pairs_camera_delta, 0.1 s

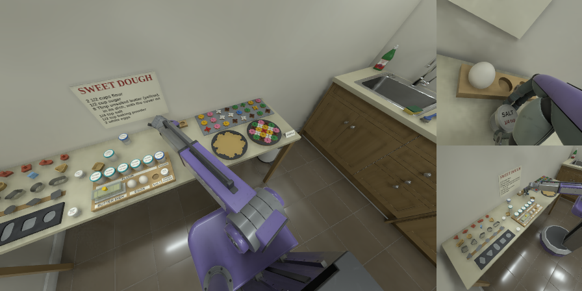R -322 -99 1046, -1 60 80, 23 -78 58, 38, tips 15 19 122, 23 71 123, 6 72 123, -8 31 78, -18 32 70. Base. Camera 811, 0 -60 -80

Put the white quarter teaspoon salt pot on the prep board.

position x=+0 y=+0 z=-1 grip=-16 thumb thumb_x=+1 thumb_y=+6 thumb_z=-1 index index_x=+0 index_y=-4 index_z=+0 middle middle_x=+0 middle_y=-4 middle_z=-1 ring ring_x=+0 ring_y=-1 ring_z=-4 little little_x=+1 little_y=-1 little_z=-3 | base forward=+0 left=+0 turn_left=+0.0
